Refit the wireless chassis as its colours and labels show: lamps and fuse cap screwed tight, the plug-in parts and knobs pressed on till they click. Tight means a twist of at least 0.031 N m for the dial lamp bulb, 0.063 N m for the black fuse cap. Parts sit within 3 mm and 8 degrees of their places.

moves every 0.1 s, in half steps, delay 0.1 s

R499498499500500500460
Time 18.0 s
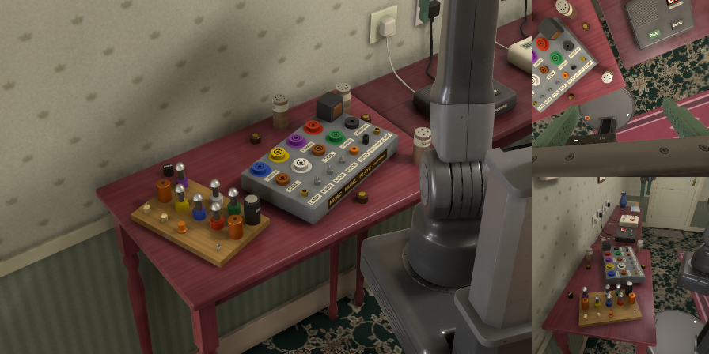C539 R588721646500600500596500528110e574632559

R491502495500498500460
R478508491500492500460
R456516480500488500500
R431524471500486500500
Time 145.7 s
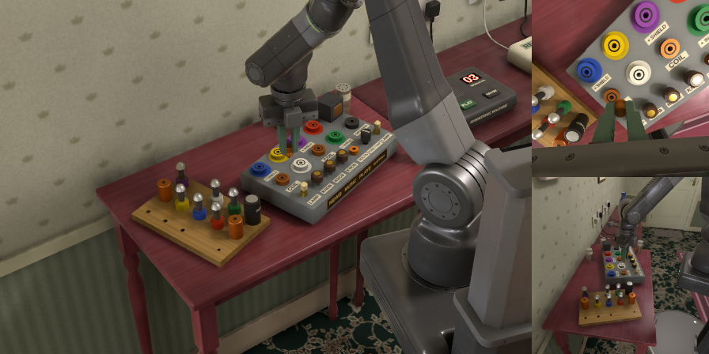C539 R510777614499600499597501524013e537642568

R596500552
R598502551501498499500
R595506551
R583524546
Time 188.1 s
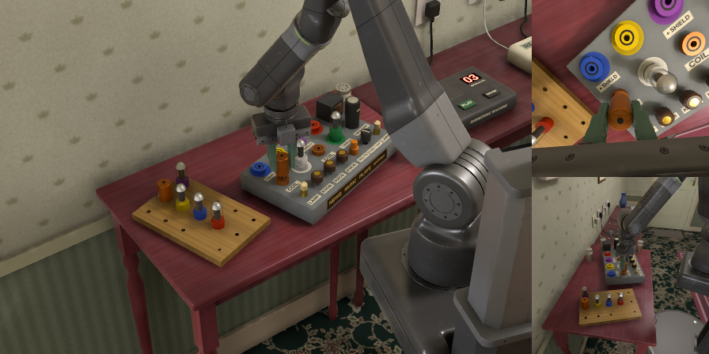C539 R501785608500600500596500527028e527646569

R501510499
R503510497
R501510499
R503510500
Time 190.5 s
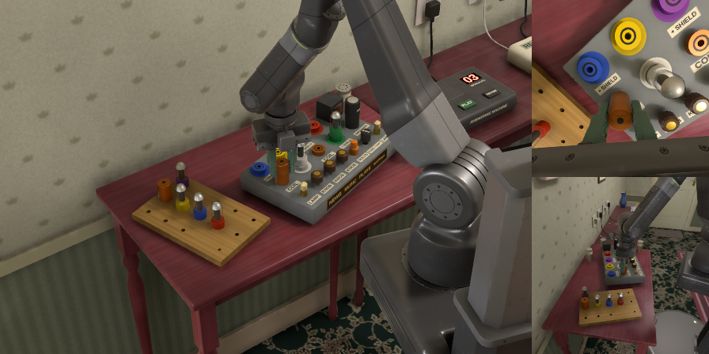C539 R501788607500600500596500527039e525648570

hold
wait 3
R503484500
R503466500
R501448499
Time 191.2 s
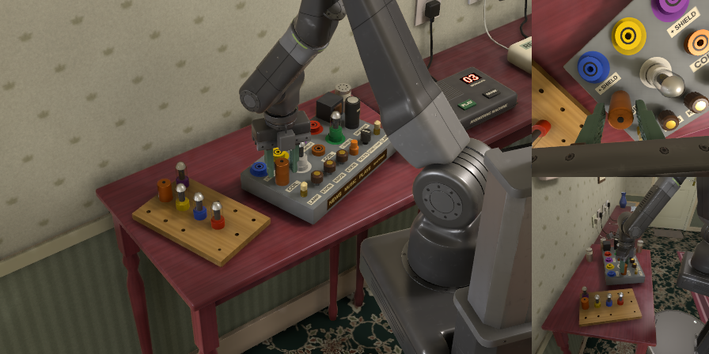C539 R501786608500600500596500528039e527646568

R497440494
R475450480
R451470465
R432490450
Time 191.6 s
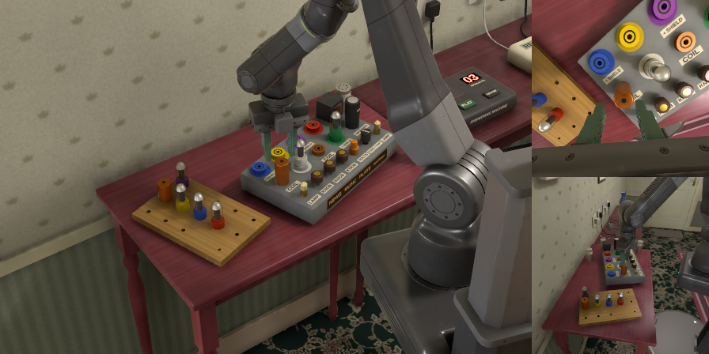C539 R497775605500600501596500528039e532642561

R420504442
R418514439
R419520440499498501500
R428528446
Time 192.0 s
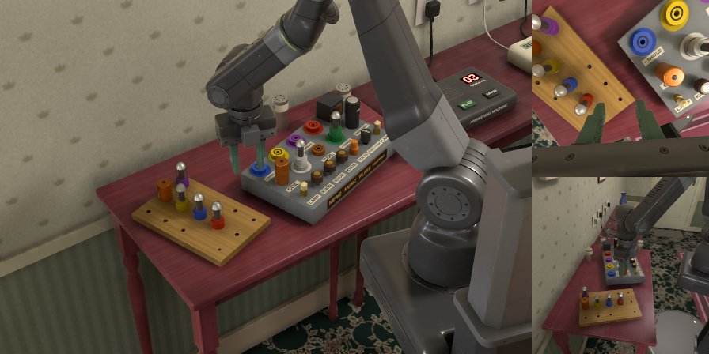C539 R480777592500600501596499528039e522645555

R438534455499500501500
R461532471
R485524486
R498512496
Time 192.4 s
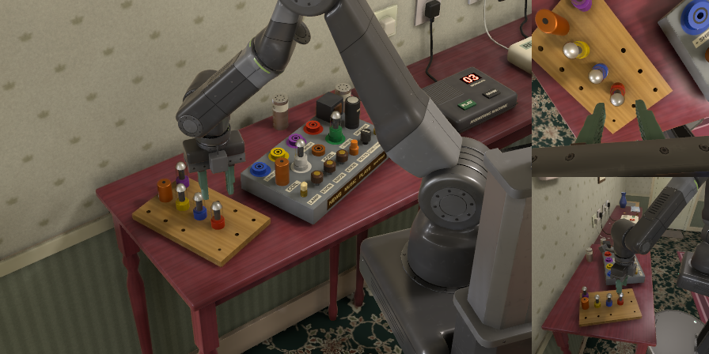C539 R468784583500600500596500528039e513650553

R501504499
hold
hold
R501508501
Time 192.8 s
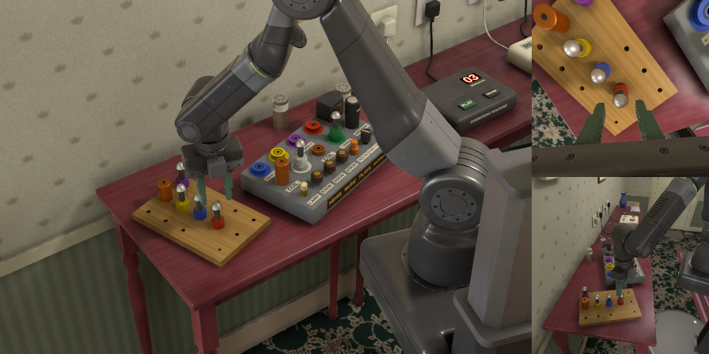C539 R468785583500600500596500528039e513651553

R503522503
R503540503
R503554500
R501554499
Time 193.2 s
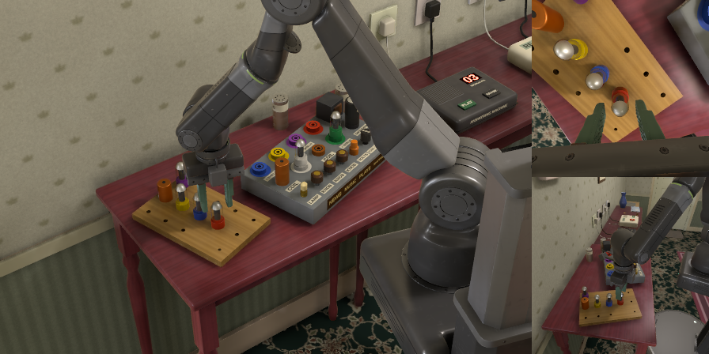C539 R468793584500600500596500528039e507655555

R501546499500500500500
R503530500
R503518500
hold
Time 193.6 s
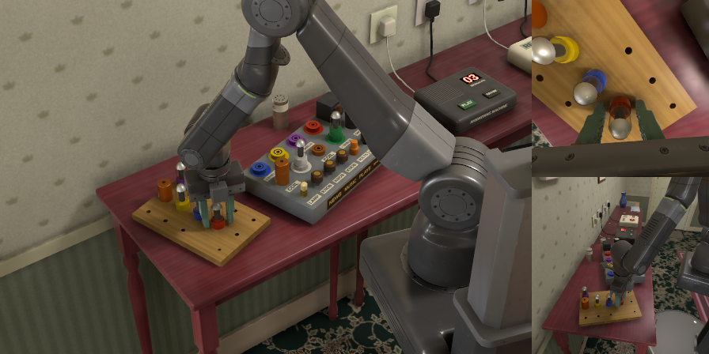C539 R468801583500600500596500528039e502660556

hold
R501498499500500500478
hold
hold
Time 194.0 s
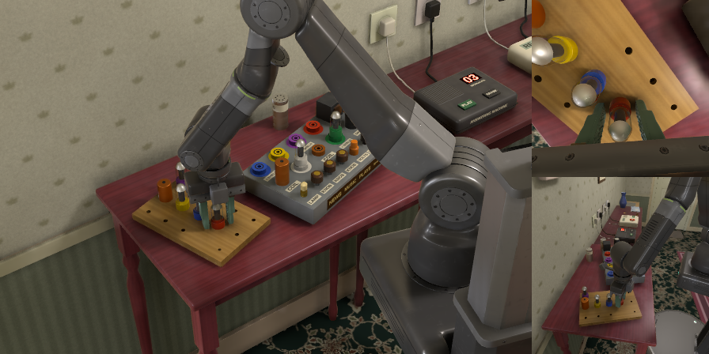C539 R468801583500600500596500528027e502660556

R503500500
hold
hold
R503486500
R503470503
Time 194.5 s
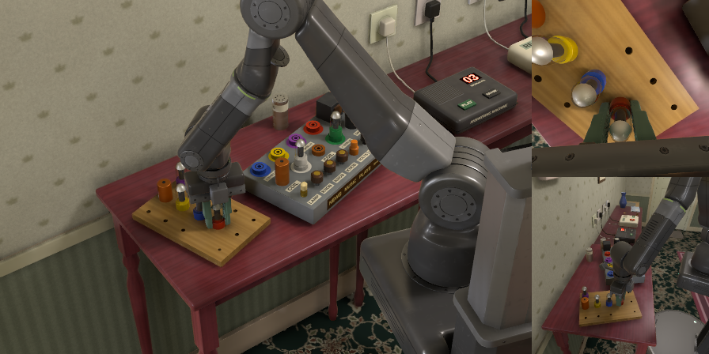C539 R468800583500600500596500528026e502660556

R509446511500504500500
R518430522500506500500
R534432543500508500500
R549446562500508500500
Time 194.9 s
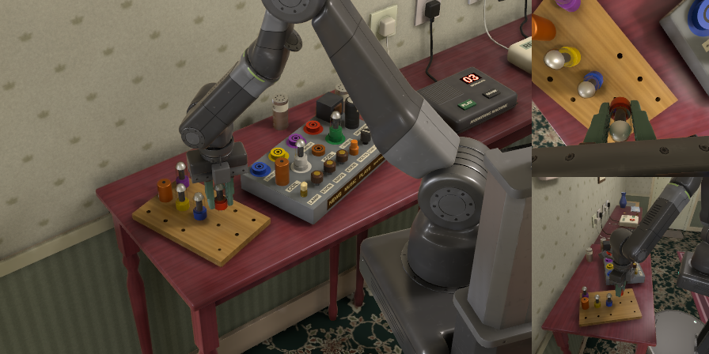C539 R472787589500600500597500524026e513651557

R557460573500508500500
R559470577500506500500
R560476579501506499500
R562480580501508499500
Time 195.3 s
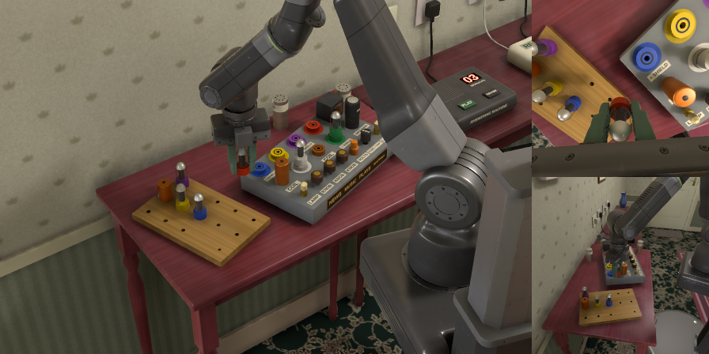C539 R484780606500600499598500519026e523647565

R562486580501508499500
R562488580500508500500
R562488580501508501500
R562490580503508500500
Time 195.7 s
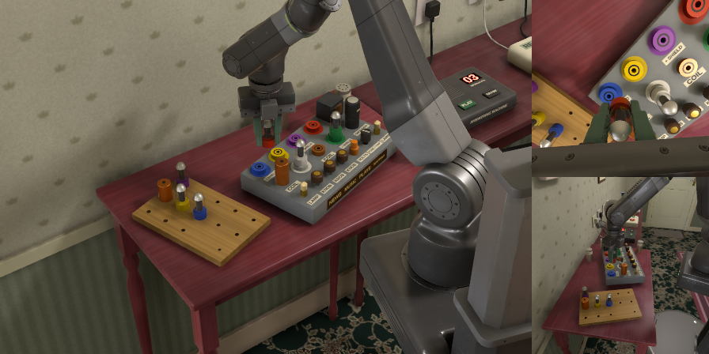C539 R497777624500600499599501513026e530647574

R562492580501506499500
R562498580500506500500
R562506580500508500500
R559514577501508499500
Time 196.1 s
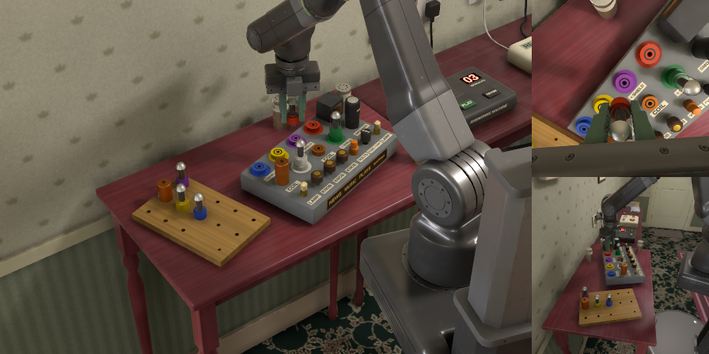C539 R511777643500600499600500507026e535650585

R551530565501508499500
R540542548501508499500
R522538526503506500500
R509526508501504501500
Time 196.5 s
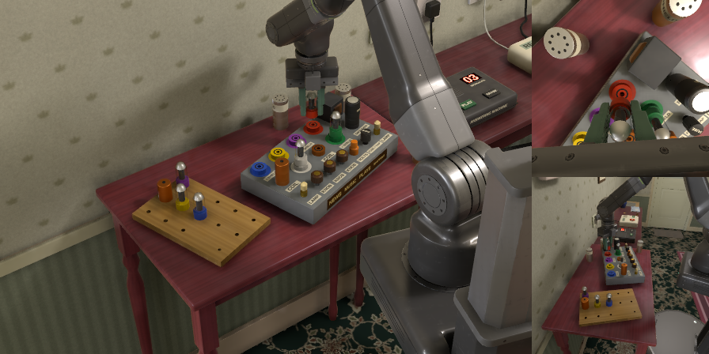C539 R519785654500600500600500502026e537656595

R504512498
R501504499500502500500
hold
R500498500
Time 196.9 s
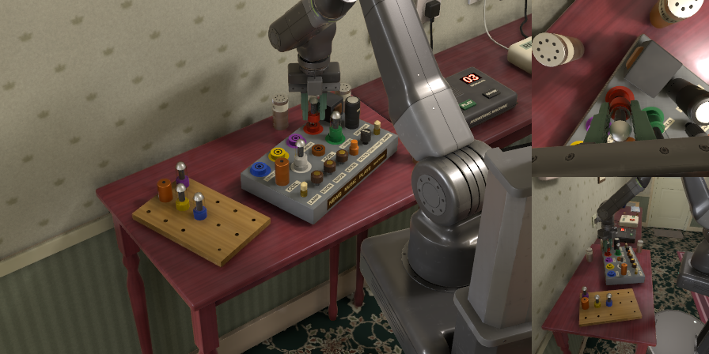C539 R519787654500600500600500500026e536658597

hold
R500500497
R498502496
R500506497
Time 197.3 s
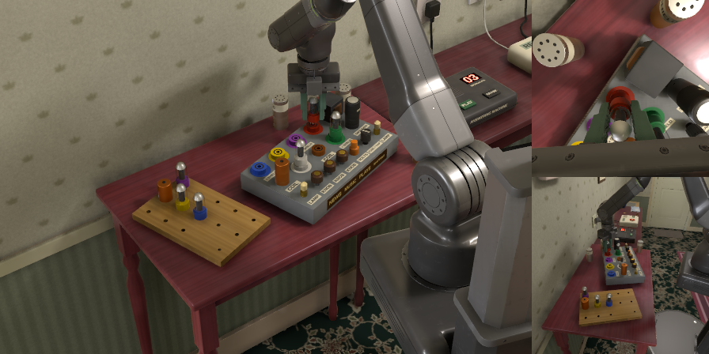C539 R519787654500600500600500500026e536658597

R501508499
R501510499
R501510499
R501510499
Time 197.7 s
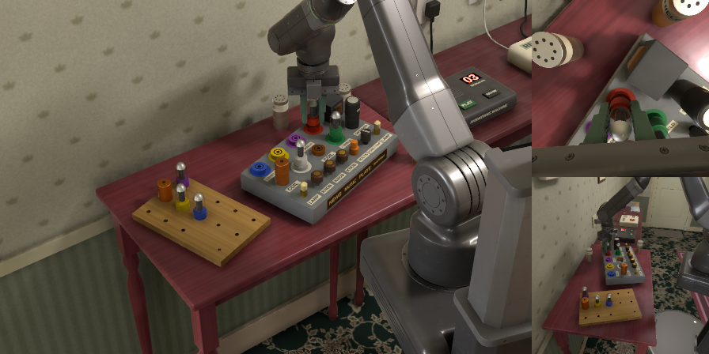C539 R519790654500600499600500500026e535659598

R501508499
R501510499
R501514499
R501520499
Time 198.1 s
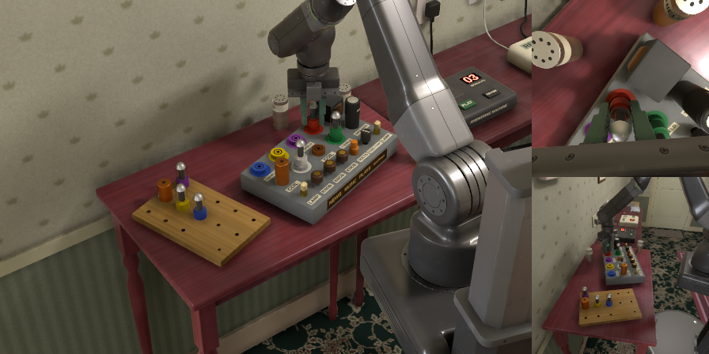C539 R519790654500600500600500500026e535660598

R501524499
R501528499
R501532499
R501538499
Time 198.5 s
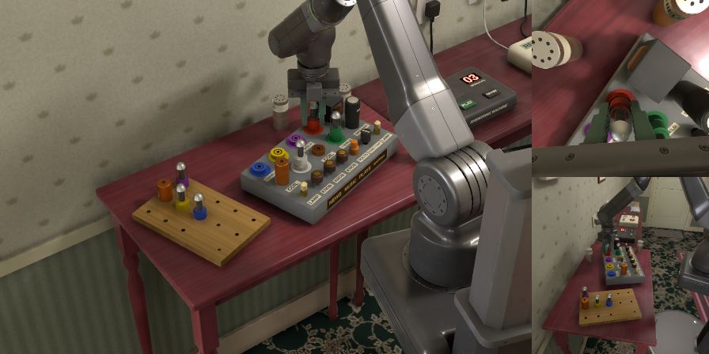C539 R519791654500600500600500500026e535660599

R500502503
R500502500
hold
hold
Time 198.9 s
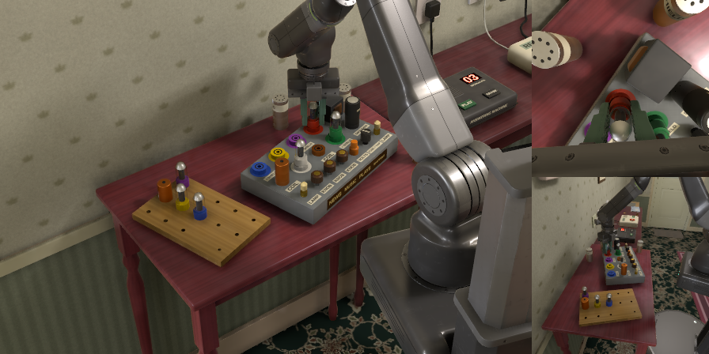C539 R519791654500600499600500500026e535660598

hold
hold
hold
R501500499
hold
hold
R500498500500500500512
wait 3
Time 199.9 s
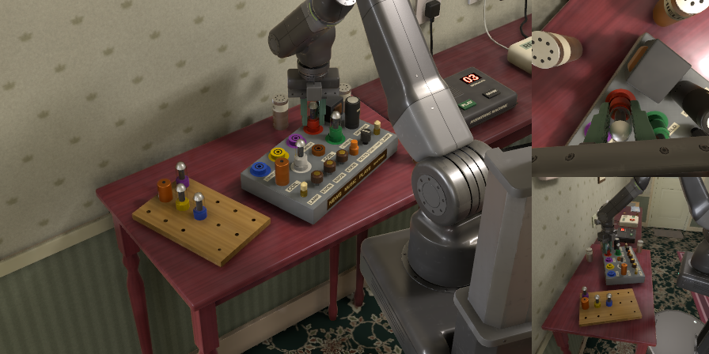C539 R519791654500600500600500500038e535660598

R500498497
hold
hold
hold
R501484499
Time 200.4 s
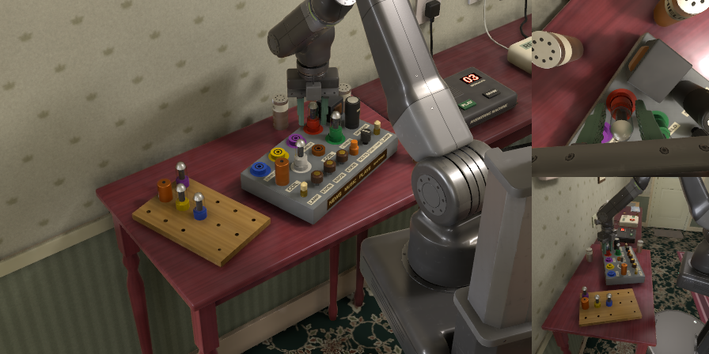C539 R519790654500600499600500500038e535659598

R501466499
R503440497
R500422497
R494426495501498499500
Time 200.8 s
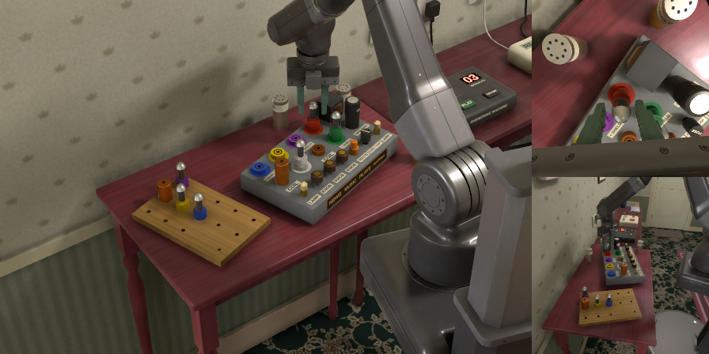C539 R519778654500600500600500500038e538653592

R481446488501496499500
R453466475500496500500
R428482460500496500500
R412494453500496500500
